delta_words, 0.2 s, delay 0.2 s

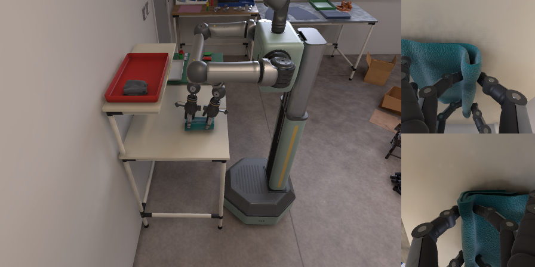R -93 996 1184, -16 95 -27, -2 27 96, 17, tips 0 -19 144, 23 94 136, 0 15 146, -23 97 134. L 15 998 1184, -28 96 -4, -3 -5 -100, 18, tips 0 22 144, 23 -90 139, 0 -13 145, -23 -90 139. Base. Camera 1039, -2 67 74, 100 2 0

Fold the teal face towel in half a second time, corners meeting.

R up 16 tipaway 0 open 29t500487500i500506495m500515501r500506495 L up 16 near 1 tipaway 0 open 28t500510501i500487490m500482501r500487490 B500500500
